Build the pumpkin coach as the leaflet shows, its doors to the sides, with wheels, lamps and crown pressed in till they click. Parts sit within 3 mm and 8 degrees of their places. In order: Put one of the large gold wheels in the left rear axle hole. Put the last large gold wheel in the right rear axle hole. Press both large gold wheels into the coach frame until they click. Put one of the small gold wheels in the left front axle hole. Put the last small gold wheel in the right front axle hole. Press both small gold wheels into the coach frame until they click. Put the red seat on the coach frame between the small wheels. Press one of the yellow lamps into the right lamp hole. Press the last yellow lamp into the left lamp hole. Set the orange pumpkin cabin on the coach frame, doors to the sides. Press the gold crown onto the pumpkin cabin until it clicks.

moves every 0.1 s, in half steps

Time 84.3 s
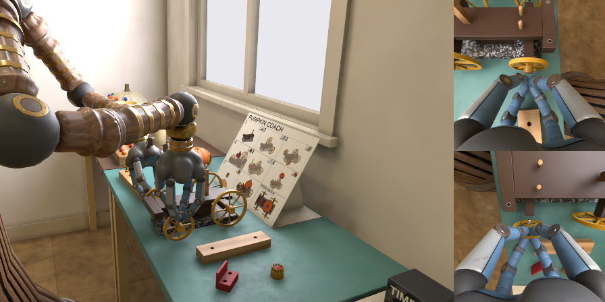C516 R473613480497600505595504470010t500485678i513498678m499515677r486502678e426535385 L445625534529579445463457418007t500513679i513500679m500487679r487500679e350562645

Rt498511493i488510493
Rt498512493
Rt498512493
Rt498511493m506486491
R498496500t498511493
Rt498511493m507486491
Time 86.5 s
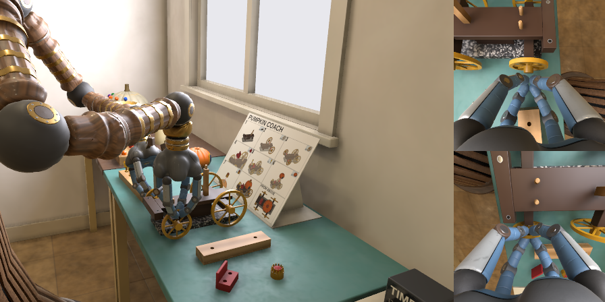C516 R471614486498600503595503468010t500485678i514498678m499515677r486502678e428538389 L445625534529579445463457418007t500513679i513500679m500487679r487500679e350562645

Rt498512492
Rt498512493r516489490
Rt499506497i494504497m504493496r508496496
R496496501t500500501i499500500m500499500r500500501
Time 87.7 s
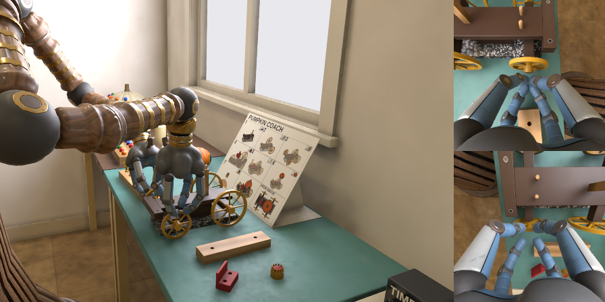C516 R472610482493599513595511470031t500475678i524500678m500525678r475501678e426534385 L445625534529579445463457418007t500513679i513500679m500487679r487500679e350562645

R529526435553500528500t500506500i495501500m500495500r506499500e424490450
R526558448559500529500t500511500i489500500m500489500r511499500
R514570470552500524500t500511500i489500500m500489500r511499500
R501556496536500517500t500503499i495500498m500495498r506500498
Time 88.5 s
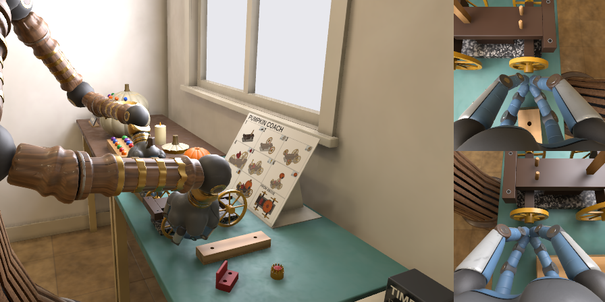C516 R476624475472578555588544483004t500488677i511500677m500512677r489500677e409544383 L445625534529579445463457418007t500513679i513500679m500487679r487500679e350562645

Rt500499500i499500500m501500500r501500500
Rt500501500m500499500r502500499
Rt500503501i498500501m500497501r502500501 Lt500497500i497500500m500503500r503500500
R496500503498500500500t500503501i497500501r503500501 Lt500494500i494500500m500506500r505500500
R495500505t500505500i496500500m500496500r504500500 L500498500500500502500t500494499i494500499m500506499r506500499
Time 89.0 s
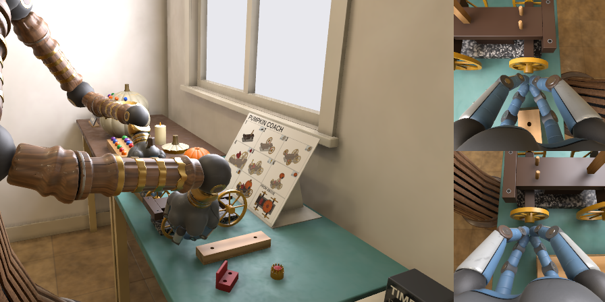C516 R476624475472579555588543483006t500487680i512500680m500513680r488500680e409544383 L445625534529579445463457418005t500512680i512500680m500488680r487500680e350562645

R493500508t500507499i494500499m500493499r506500499 L502498498
R494500509t500504498i496500498m500495498r505500498 L501498494t500493496i491500495m500509495r508500496
R492498512t500506497i492500496m500492496r509500496 L502498489
R491496514t500507496i491500495m500491495r510500495 L505498485r508500496
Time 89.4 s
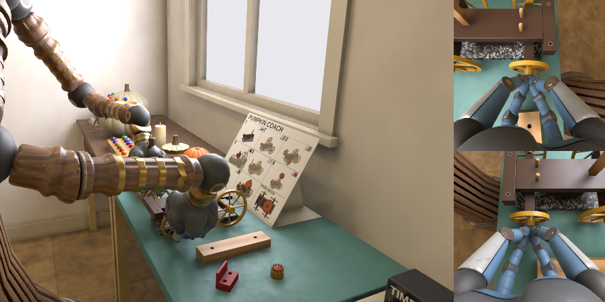C516 R475625477472579554588544483004t500489680i511500680m500512681r489500681e409544384 L446624533528579445463456418002t500510680i511500681m500489681r488500680e351563644

R487498517i491500496 L505500483
R485498517 L504498481t500490495i485501492m500516492r515501492
R483500524t500517490i475498484m500473483r527499483 L505498474t500476484i465502474m501537473r535501474
R480500531t500529479i457497465m501454463r545498463 L508498470t500466472i450503454m501553451r550502453
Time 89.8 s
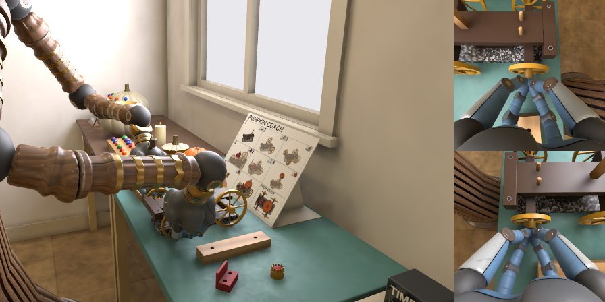C516 R474624478472580554589543482001t500493678i509504679m499513681r490503680e409544384 L447624531528580446464457417000t500505678i509495679m499487681r489497680e353564641

R477500535502500502500t500536469i448496448m501444445r555497445 L507498466t500465470i448505448m501557444r553503447
R475500538e504506507 L509498463m502557444
R477502537t500533471 L509498465t500469473
Ri450493450r554496446
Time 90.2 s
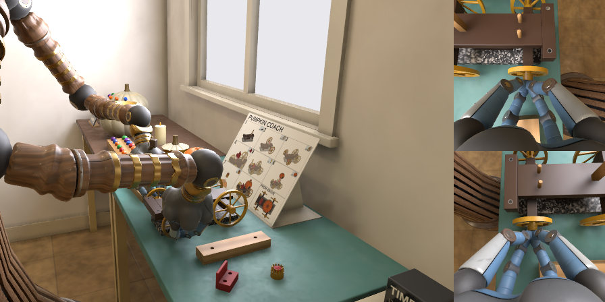C516 R473624479474580553588542480000t500498675i507507678m497514681r490504680e408544383 L447624529528580447464458417000t500500675i508491678m497486682r489496679e354565640

R485502528t500531473 L504500479
R493502518 L500500490e504498501
R500502508 L496498503
R507500496t500532472 L491498514
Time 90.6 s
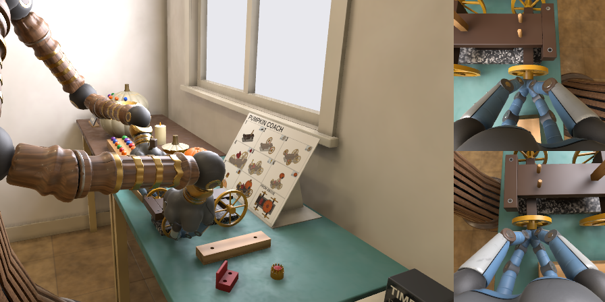C516 R473624479472579554588543482000t500496676i507506678m498513681r490503680e409544383 L447624530528579446463457418000t500503676i508493678m497488681r489497679e353564641

R510500488 L488498521t500468472
R508498480t500534471 L486498523
R503498487 L489500515
R501498496
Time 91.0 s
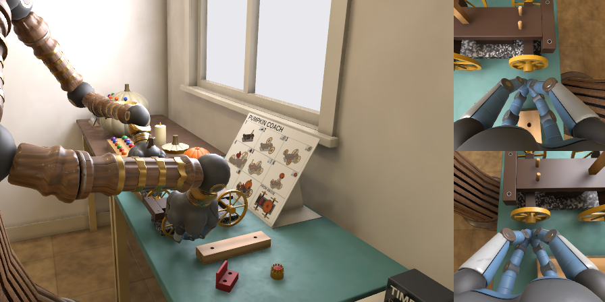C516 R475624476472579555588544482000t500495677i508505678m498513681r490503680e409544383 L445624534528579445463456418000t500503676i508494678m497488681r489497680e350562644

hold
R498498500 L500498502
R500496498t500533471i451496451m502445447r553498447 L499496504t500469473i451507452m502554447r551503450
R510476481493500495500t500520481i465497467m501459463r539498464 L490482520505500503500t500474478i457507461m502548457r545504460
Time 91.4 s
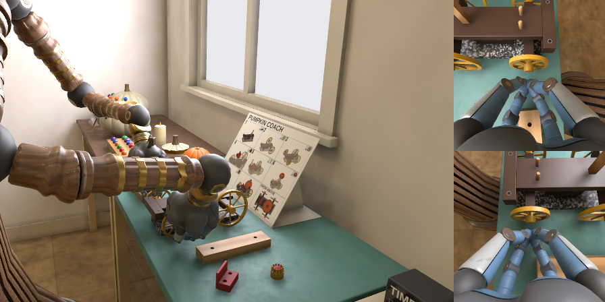C516 R476624476472579555588544482000t500495677i508505678m498513681r490503680e410543383 L446624534528579446463456418000t500503676i508494678m497488681r489498680e350562644

R526452460482502492500t500488497i502497492m501497490r501498490 L480464543511500506500t500479483i464507470m502541466r538504468
R545448440470502486500t500463503i534497500m500531499r468498499 L475450565523500512500t500484487i471507477m503534474r531504476e527454543
R560458424461504481500t500463503i538498503m499535501r463499501e547424472 L472446579534502517500t500489492i479507485m502525483r523504484e554438546
R570474414455504481500t500472503m500531504r468500504 L471444586541502522500t500495496i488507492m501516490r514504491e567432539
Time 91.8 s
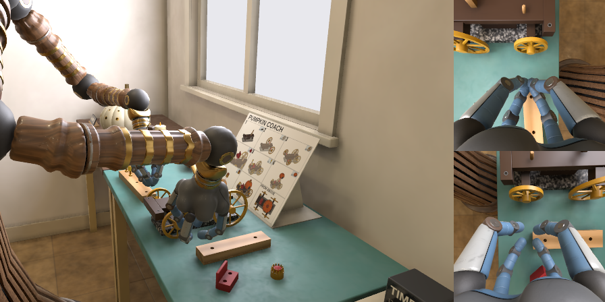C516 R484616465479589541591533475034t500471678i523502675m498524677r477500676e415531377 L441616545523587456466465413000t500506677i509496678m497489680r489499679e355553653

R575488411455504479500t500490500i515499502m500514501 L471444588541500522500t500501500i497507498m502506496r505503497e572430532
R573498411457504478500m501504500r496500500 L471444586541500522500t500500499i497506497m502505496r504502497e573428528
R566504417459504478500i501499500r499500500 L470446584541500522500i496504497m502504497e572430520
R544518446470504486500t500501500 L475456566534500517500e558442512
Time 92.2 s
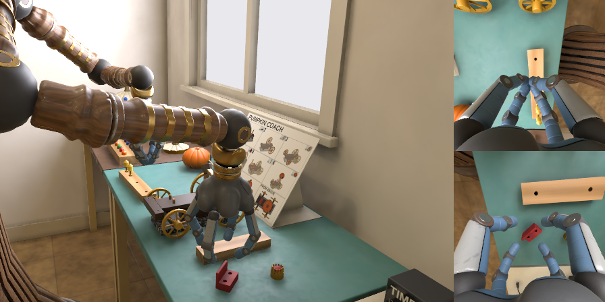C516 R503615442497600506593505464072t500454679i546501679m498546679r454500679e425518375 L434604568506599489470491405001t500510678i512500679m499490679r487501680e368538660

R516532476486502493500m501500500 L483468546523500514500
R501524494i499500500r501500500 L489484525514500509500t500501500i500503500m501501500r502501499
R498508498m501499500 L496494509
R496500501
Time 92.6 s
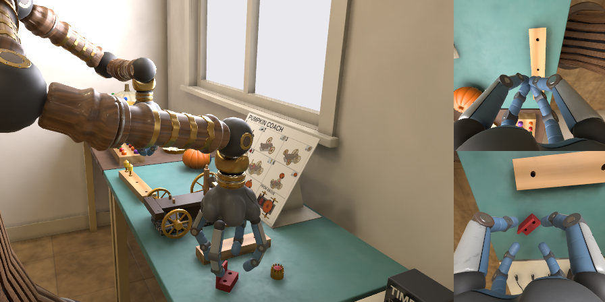C516 R506620438500600500593500463071t500455679i545500679m499546679r455500679e426519377 L432599574500600500470500405003t500512678i513501679m499489680r486502680e373533661

hold
Lr503500499
hold
R498504500 Lt500502498i499502497m501502497r502500497
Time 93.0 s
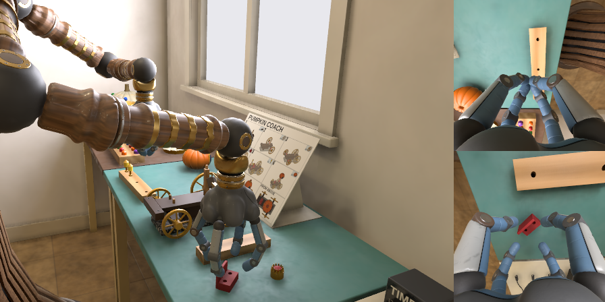C516 R506620438500600500593500463070t500455679i545500679m500545679r455500678e426520377 L432599574500600500470500405003t500512678i513501679m499490679r486502680e374533661

R498516500 Lt500501498i498502497m501503497r503500496
R498528502
R496536503 Lr503500498
R496536501 Lt500499500m501502499
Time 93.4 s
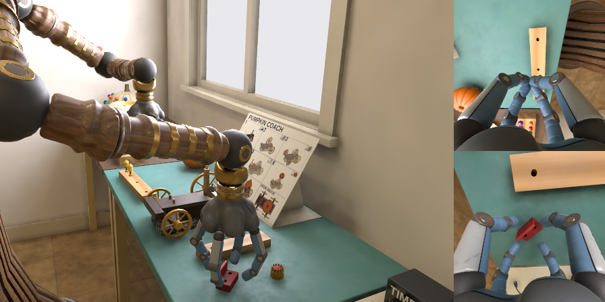C516 R506626438500600500593500463070t500455679i545500679m500545679r455500678e426523378 L432599574500600500470500405003t500514677i513502678m500491678r486503678e374533661

R498530500
R498520502t500504500i495500500m500495500r504500500 Lm502503499
R496510501t500510500i489500500m500489500r510500500
R496502501t500511500i488500500m500488500r511500500 Li497501499r504501499
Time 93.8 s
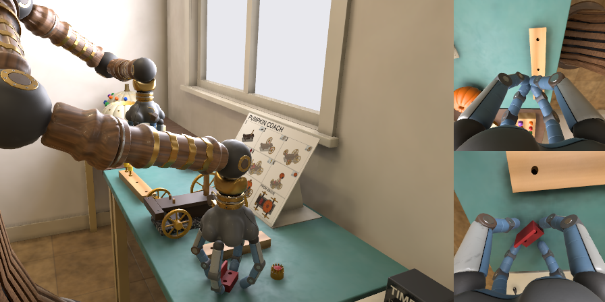C516 R506631438500600500593500463062t500459679i541500679m500541679r459500679e426526380 L432599574500600500470500405003t500513677i513502678m500491678r486503678e374533661

Rt500511500i488500500m500488500r512500500
R498498500t500511500i491500500m500487500 Li497501498r504501498
Rt500511500i500500499m500488500r499500499
Rt500500499i493500497m500498498r506500497
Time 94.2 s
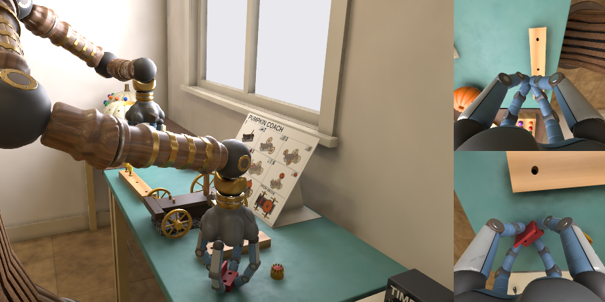C516 R506631438500600500593500463032t500474679i536500680m500526680r463500680e426526380 L432599574500600500470500405003t500514677i513502678m500492678r487503678e374533661

Rt500501498i486500494m500494495r513500495
Rt500507494i478500490m500486490r522500491
Rt500512494i472500487m500481489r527501488
Rt500510494 Lt500498499
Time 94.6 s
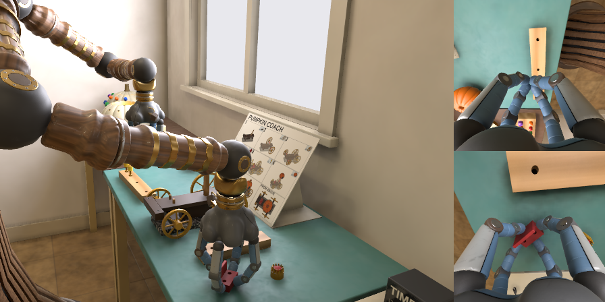C516 R506632438500600500593500463030t500475676i534499679m500524676r465499679e426526380 L432599574500600500470500405002t500513677i513503678m500492678r487503678e374533661

Rt500509495i473501487
hold
Lt500498500i496500499
hold
Li496500498
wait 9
Rm500484491r527501487
hold
hold
hold
hold
R498490500 L488504509500502498500t500499499m501502499r503500498
R498480502500498500500 L473508520t500503500i501500499m501496500r498500499
